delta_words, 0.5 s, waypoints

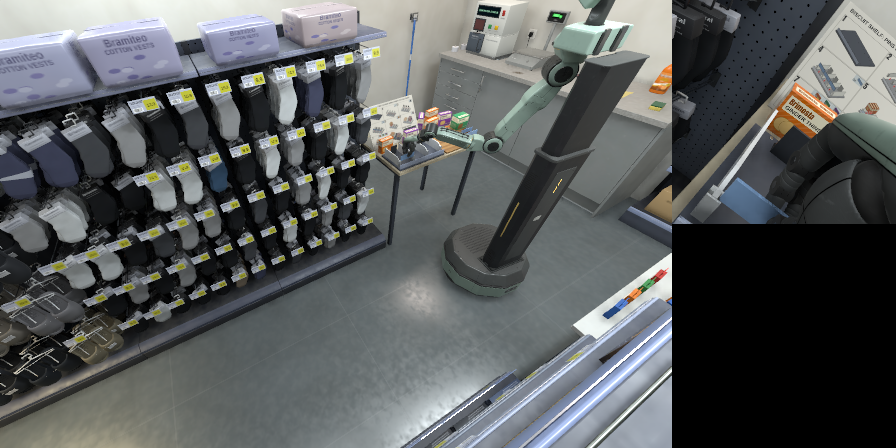R 410 1011 1616, -4 100 7, -49 -9 87, 0, tips 20 47 148, 31 65 150, 8 64 149, -14 51 67. Base. Camera 1900, -5 71 70, 100 6 0

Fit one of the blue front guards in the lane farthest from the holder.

R left 1 down 31t501512496i498494498m500494497r500500500 B500500500
